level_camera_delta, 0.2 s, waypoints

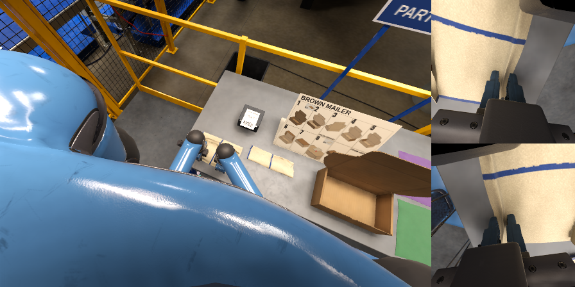R 39 855 236, 0 100 0, 41 0 91, 15. L -81 855 296, 0 100 0, -41 0 -91, 15. Base. Camera 868, 0 92 40, 100 0 0

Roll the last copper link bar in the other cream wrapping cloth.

R502503502500500500493 L501502502500500500493 B500500500
